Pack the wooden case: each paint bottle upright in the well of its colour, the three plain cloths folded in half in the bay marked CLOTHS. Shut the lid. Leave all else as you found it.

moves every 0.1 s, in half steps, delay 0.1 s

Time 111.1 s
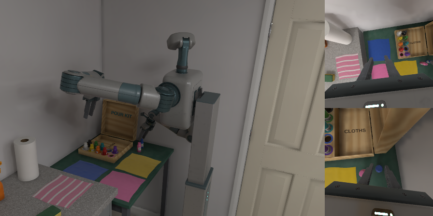C519 R470749754466591524559501581042e567708702 L392662648476597510537500593042e400584558

R504548499
R501530499
R501514499
hold
hold
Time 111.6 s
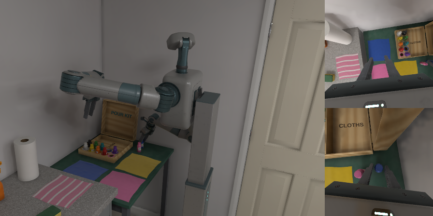C519 R470757754466591525559500581042e569708700 L392662648476597510537500593042e400584558

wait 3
R501498499501500501496
hold
R501498499500500500496
hold
R501498499500500500496
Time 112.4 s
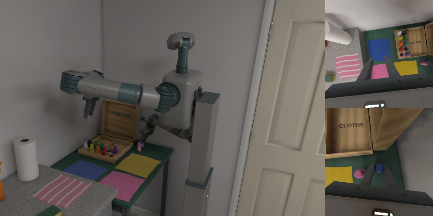C519 R470757754465590525559500581034e569708699 L392662648476597510537500593042e400584558

hold
R503498500500500500496
hold
hold
hold
R500482500
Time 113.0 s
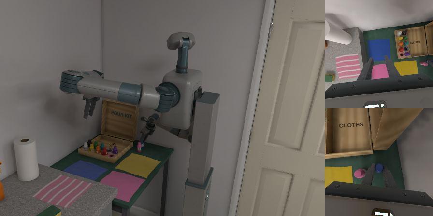C519 R470757754466591525559500581030e569708700 L392662648476597510537500593042e400584558

R500464500
R500438500
R500418497
R492402491500498500500
R480396480500496500500
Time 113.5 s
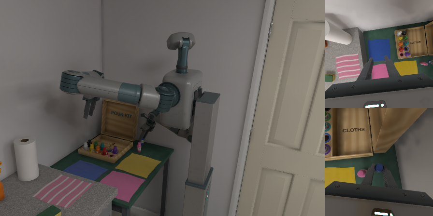C519 R470747754466590525559500581030e568708701 L392662648476597510537500593042e400584558

R453414462500490500500
R427438442500486500500
R408462430500484500500
R398476425500484500500
R392482424499484501500
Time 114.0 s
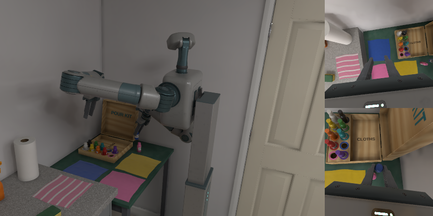C519 R458734745464591523553500585030e557709705 L392662648476597510537500593042e400584558

R391486429500484503500
R388490431500486503500
R386494435499486501500
R385496437500488500500
R385496437500488500500
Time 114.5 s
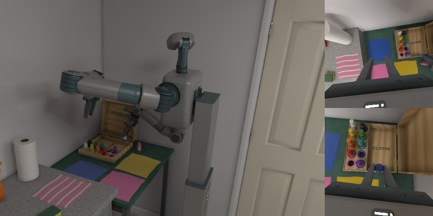C519 R436732731462590519544500590030e538710702 L392662648476597510537500593042e400584558

R385494437501488501500
R387498440500490503500
R404514449500490503500
R429536462
R457552476
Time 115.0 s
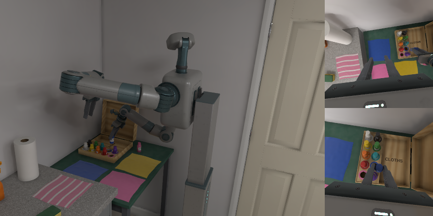C519 R414733720460590516538500593030e519707698 L392662648476597510537500593042e400584558

R481558488
R496552496
R501542499
R503526500
hold
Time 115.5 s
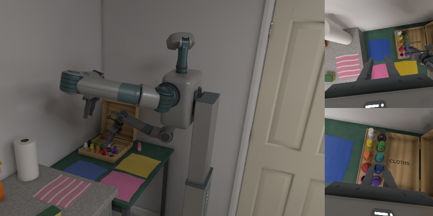C519 R410743717460590516537500593030e518707696 L392662648476597510537500593042e400584558

hold
hold
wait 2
R503502500
R501506499
R503512497
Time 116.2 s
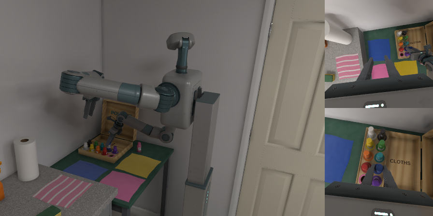C519 R410745717460590516537500593030e519707696 L392662648476597510537500593042e400584558

R503514497
R504514499
R503514500
R503512500
R503512500
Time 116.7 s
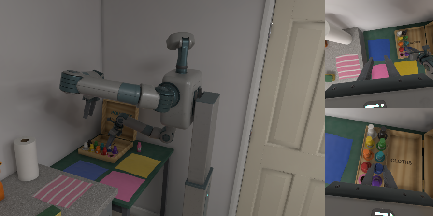C519 R410748717460590516537500593030e520707695 L392662648476597510537500593042e400584558

R503514500
R503514500
R503514500
R503514500
R503514500
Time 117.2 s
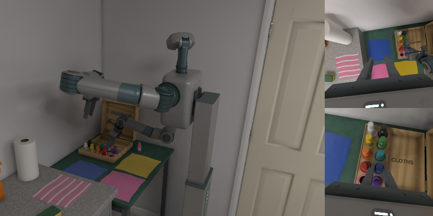C519 R410751717460590516537500593030e520707695 L392662648476597510537500593042e400584558

R503514500
R501512501
R500512500
R500512500
hold
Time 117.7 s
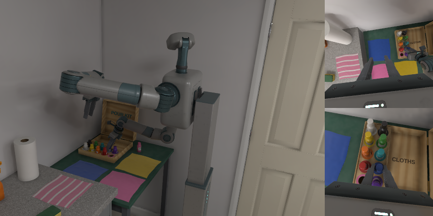C519 R410754717460590516537500593030e521708695 L392662648476597510537500593042e400584558

hold
hold
R503500500500500500512
hold
hold
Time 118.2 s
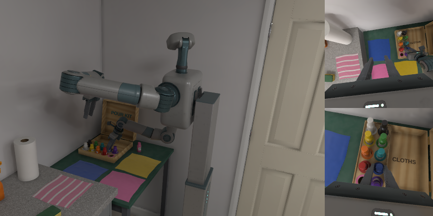C519 R410755717460590516537500593043e521708695 L392662648476597510537500593042e400584558

hold
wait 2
R503478500
R501458501
R501430501
R507414502
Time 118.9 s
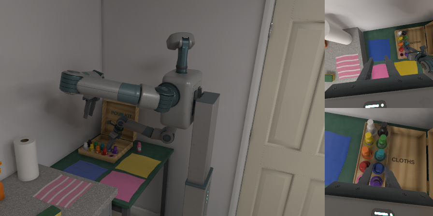C519 R410752717460590516537500593042e521708695 L392662648476597510537500593042e400584558

R540422512
R576442526499502499500
R612470539499504499500
R629486546499506499500
R638498546500506500500
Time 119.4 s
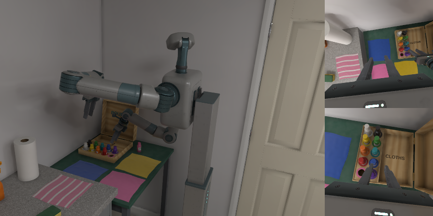C519 R422740721460590516538501593042e525708697 L392662648476597510537500593042e400584558

R639502548501506499500
R639504548501506499500
R639504548500506497500
R639504548500506497500
R633508547
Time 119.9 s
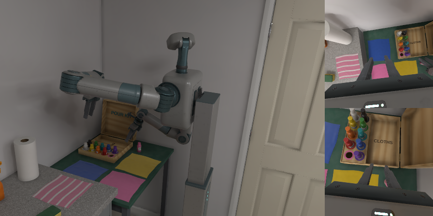C519 R449740731461590517542500591042e550710700 L392662648476597510537500593042e400584558

R610530539500504500500
R581552527500504500500
R547568514
R524570506
R510562502
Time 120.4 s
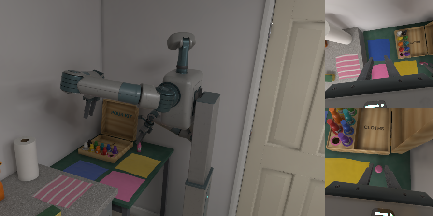C519 R466748737462591518544501590042e570707701 L392662648476597510537500593042e400584558

R504548499
R503530500
hold
hold
hold
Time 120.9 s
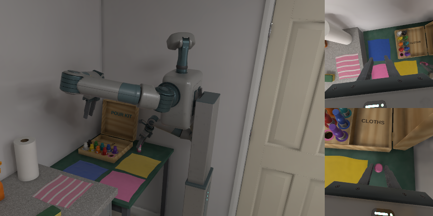C519 R467756738462591518544500590042e573707699 L392662648476597510537500593042e400584558

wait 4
R500498497
hold
hold
hold
R500498500500500500496
hold
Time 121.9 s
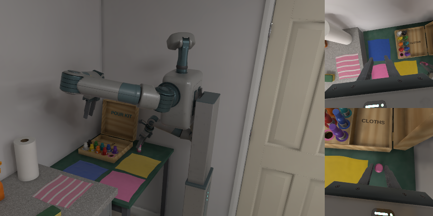C519 R467756737462591518544500590042e573707699 L392662648476597510537500593042e400584558

hold
R501498499500500500496
hold
R501498499500500500496
hold
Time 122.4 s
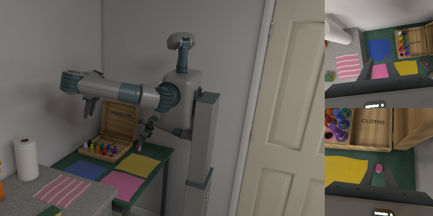C519 R467756737462591518544500590034e572707699 L392662648476597510537500593042e400584558

R501500499500500500496
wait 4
R503484500
R501466499
R495442491
R486430478
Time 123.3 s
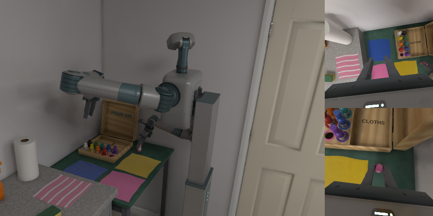C519 R467755737462591518544500590030e572707699 L392662648476597510537500593042e400584558

R466436453500498500500
R448452426
R433466407500496500500
R428476398
R425478395500496500500
